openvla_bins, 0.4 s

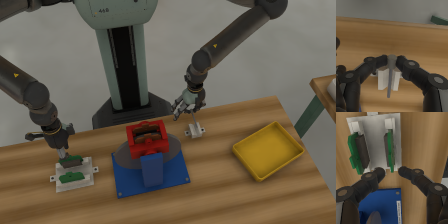R -366 137 1055, 0 58 82, -23 -80 56, 18, tips 0 -19 145, 23 99 132, 0 17 146, -23 99 132. L 101 -7 1247, -2 58 81, 97 -18 15, 7, tips 0 13 143, 23 -78 145, 0 -11 146, -23 -78 145. Base. Camera 1078, 1 -57 -82

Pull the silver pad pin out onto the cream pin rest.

128 128 128 128 128 128 37 128 128 128 128 128 128 128 128 128 128 128 128 129 139 129 127 128 128 0 128 128 128 128 128 128 128 128 128 128 128 128 128 128 128
